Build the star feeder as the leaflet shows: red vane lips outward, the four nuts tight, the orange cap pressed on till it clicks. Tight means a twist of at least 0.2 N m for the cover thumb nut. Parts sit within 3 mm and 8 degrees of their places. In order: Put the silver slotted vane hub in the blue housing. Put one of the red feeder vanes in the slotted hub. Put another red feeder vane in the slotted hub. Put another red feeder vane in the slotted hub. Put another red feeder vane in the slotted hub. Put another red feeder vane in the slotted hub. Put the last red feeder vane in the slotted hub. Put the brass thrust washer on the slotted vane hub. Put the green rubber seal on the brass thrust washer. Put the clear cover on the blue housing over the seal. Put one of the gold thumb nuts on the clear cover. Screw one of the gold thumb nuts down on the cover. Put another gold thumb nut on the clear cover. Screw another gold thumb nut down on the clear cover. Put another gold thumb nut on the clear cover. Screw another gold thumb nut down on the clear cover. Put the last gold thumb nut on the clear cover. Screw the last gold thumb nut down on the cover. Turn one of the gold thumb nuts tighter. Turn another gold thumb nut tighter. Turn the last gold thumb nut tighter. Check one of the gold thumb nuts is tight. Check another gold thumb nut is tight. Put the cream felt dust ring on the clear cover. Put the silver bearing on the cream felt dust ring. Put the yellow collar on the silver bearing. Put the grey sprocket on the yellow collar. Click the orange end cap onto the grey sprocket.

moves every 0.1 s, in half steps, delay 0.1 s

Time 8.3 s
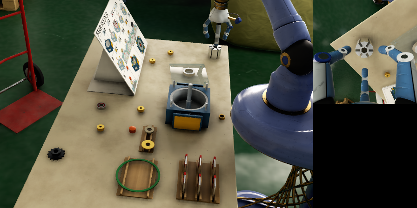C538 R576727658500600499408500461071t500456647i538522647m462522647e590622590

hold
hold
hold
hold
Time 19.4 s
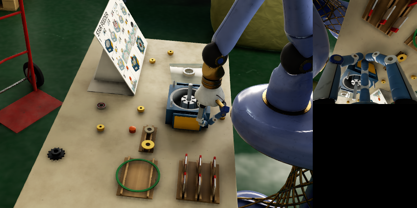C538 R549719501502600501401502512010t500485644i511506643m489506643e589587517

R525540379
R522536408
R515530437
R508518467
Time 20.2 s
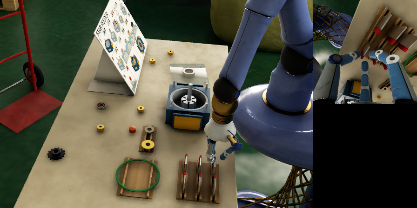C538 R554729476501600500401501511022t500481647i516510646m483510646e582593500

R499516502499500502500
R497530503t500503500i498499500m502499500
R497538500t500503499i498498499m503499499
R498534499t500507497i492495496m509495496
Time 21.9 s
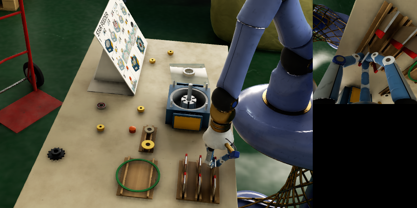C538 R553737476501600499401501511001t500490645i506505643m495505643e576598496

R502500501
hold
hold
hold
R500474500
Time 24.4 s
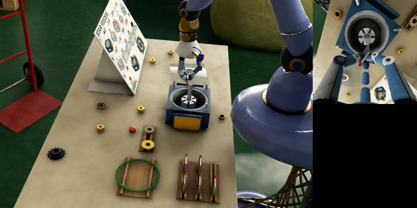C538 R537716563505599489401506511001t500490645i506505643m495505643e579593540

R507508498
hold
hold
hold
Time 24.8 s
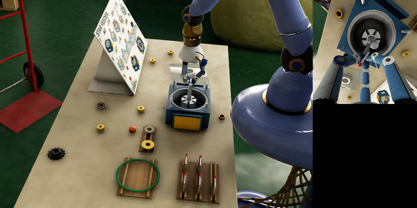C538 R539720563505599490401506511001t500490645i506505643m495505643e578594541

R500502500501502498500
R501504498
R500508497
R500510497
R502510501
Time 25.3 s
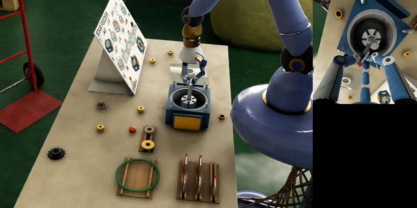C538 R539721563505599491401506512001t500490645i506505643m495505643e577594541

R500510506
R500510506502500501500
R500508500504500501500
R501508496506500500500
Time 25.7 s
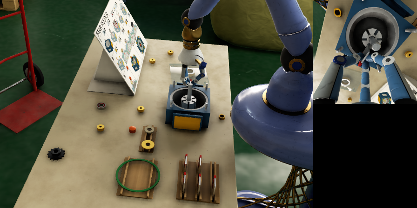C538 R539723564505599491401506512001t500490645i506505643m495505643e576595541

R500508494508500499500
hold
R498502499
hold
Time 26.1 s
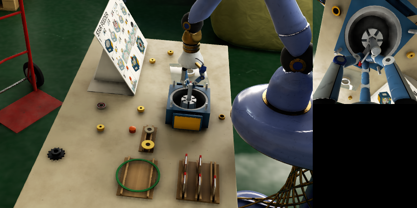C538 R539725563505600495401506512001t500490645i506505643m495505643e575595539

hold
R501512498503500500500
R501526496507500498500
R501530496
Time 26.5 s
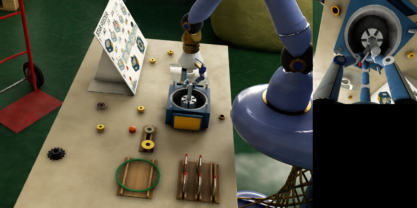C538 R539726563505600496401506512001t500490645i506505643m495505643e574596539

R500526497t500509495i491494494m508494494
R500516500t500503498i497498498m503498498
Rt500499500i501500500m499500500
Rt500499500i501501500m499501500
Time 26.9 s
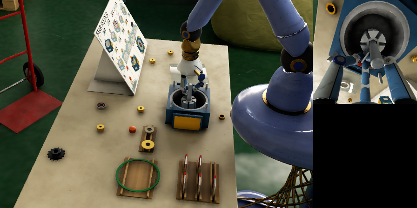C538 R539731563506600499401506512002t500490645i506505643m494505643e570598540

Rt500499500i502501500m499501500
Rt500498500i502501500m498501500
Ri501500500
hold
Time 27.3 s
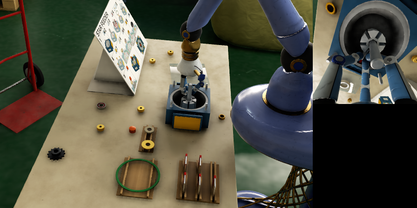C538 R539731563506600499401506512006t500487646i508506643m493507643e570598540

hold
R500496500
R500494500
R502490501t500498500i502501501m498501501
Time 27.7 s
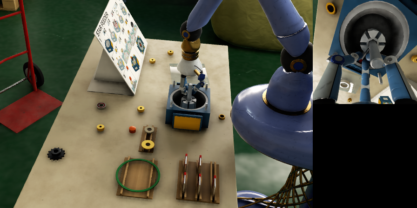C538 R539731563506600499401506512008t500486646i509506643m491507644e570598540

R502486501i504502502m496501502
R500480500t500497501i505502503m495501503
R500478500i505501502m496501502
R500484500m497501501
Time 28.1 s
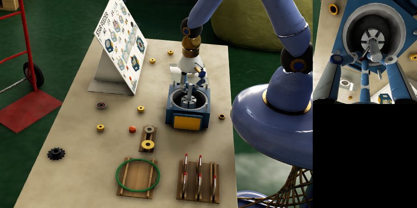C538 R539727563506600499401506512015t500483646i512508646m487508646e572597539

hold
hold
hold
R498474496t500498500i502502500m498501500
R494444492
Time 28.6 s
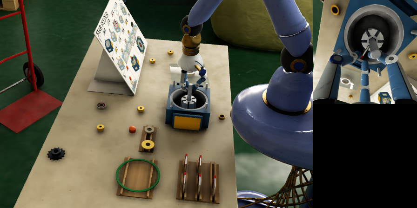C538 R539726563506600499401506512018t500483647i515508646m485509646e573596538

R484416473502500501500
R471408451
R461422416502500501500
R461446389500498503500
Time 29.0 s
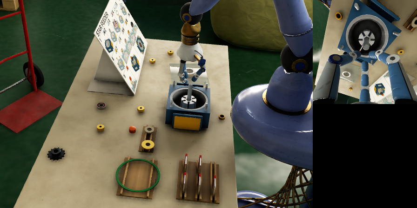C538 R536711557505600499401505512022t500481647i517510646m484510646e583590532

R477474371
R496494364499500502500
R516510363499500502500
R527520365499500504500
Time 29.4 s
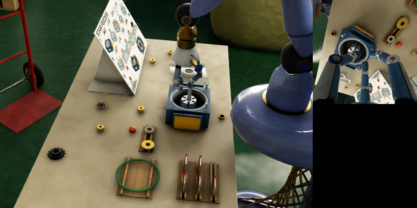C538 R531704532503600500401503512022t500481647i517510646m484510646e589587524

R535526369
R536532370
R535540369499500502500
R529546372
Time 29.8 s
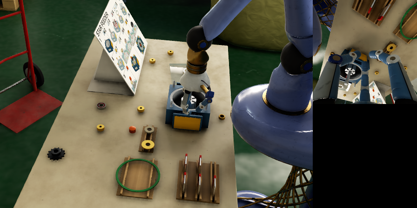C538 R537709504501600501401501512022t500481647i517510646m484510646e590587516

R523560388
R516572408e451534434
R510568443
R505556473496498502500
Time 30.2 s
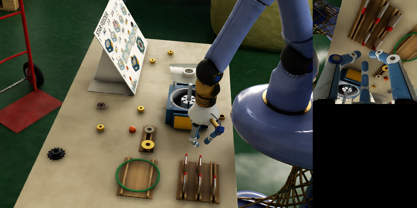C538 R541721481501600501401501512023t500481647i517510646m484510646e582592504

R501534493
hold
hold
hold
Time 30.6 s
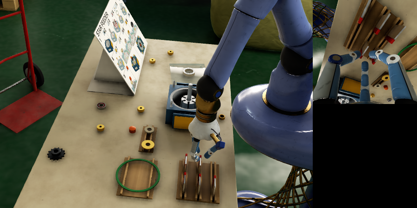C538 R542729477500600500401500511023t500481647i517510646m484510646e577596500

R500516500500502500500
R502532501t500503500i499499500m502499500
R500538500t500504500i497498500m503498500
R500532500t500501500i500499500m500499500
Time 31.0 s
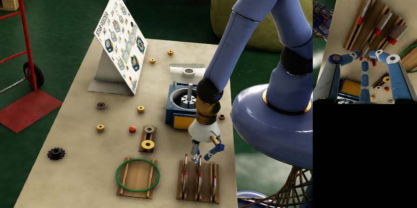C538 R542732477500600500401500512022t500481647i517510646m484510646e575598498

R500520500t500504498i495497498m506496498
Rt500501500i499499500m501499500
Rt500503499i497498499m504498498
Rt500507497i492495496m508495495
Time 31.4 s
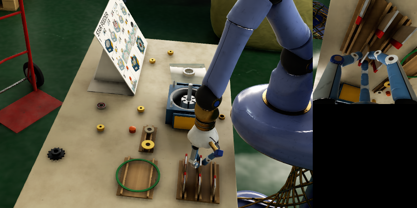C538 R542737477500600500401500512013t500485646i513508645m488507646e572600496

Rt500503501i498499501m503499501
Rt500497501i499500502m496502502
hold
Ri497498501
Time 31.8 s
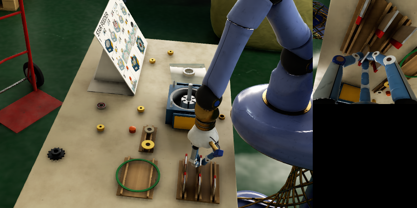C538 R542737477500600500401500512008t500487646i510506646m491507645e572600496

hold
Ri496497500
Ri495497499
Rt500502499i497498498m502499499
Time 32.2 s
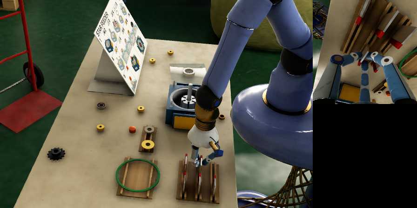C538 R542737477500600500401500512011t500484646i508505647m486508646e572600496

Rt500507497i491494494m510494495
Rt500512494i485491489m516491491
Rt500513493i485490488m516491490
Rt500512494
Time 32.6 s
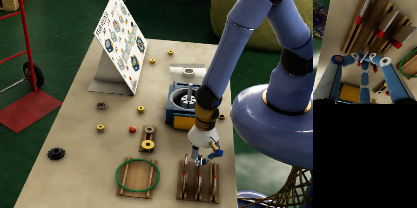C538 R542737477500600500401500512002t500487645i503503645m492505644e572600496

Ri485491489
hold
hold
R502472501
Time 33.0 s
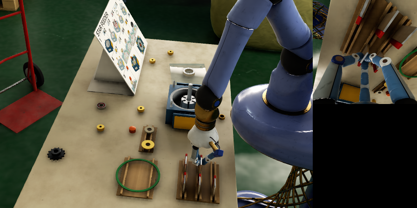C538 R542737477500600500401500512001t500488645i503503644m492504643e572600496

R501444508500498500500
R495426536500486500500
R489424570500470497500
R482432603500452494500
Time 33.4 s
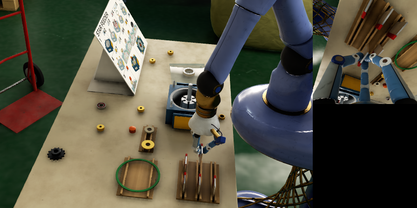C538 R541723484501600499400501501001t500488645i503503644m492504643e581592506

R476444622498440493500
R470456633498432493500
R466464637498428493500
R463474637498428493500
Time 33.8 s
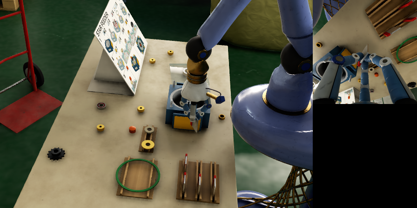C538 R537714507505600498408504462001t500488645i503503644m492504643e585589519

R464482639495430493500
R470490644497440495500
R479498643498454496500
R488512636500472497500
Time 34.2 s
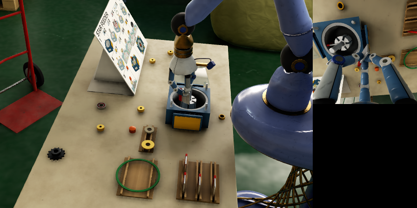C538 R530711536509600498434505425001t500488645i503503644m492504643e582590530

R497528619
R500540582
R502546544
R500532516
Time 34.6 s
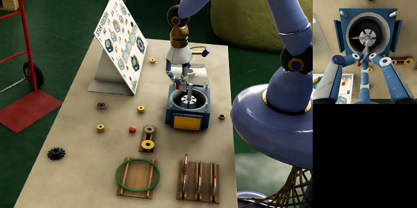C538 R530718558511599498441505420001t500488645i503503644m492504643e575595542

hold
hold
hold
R500500500
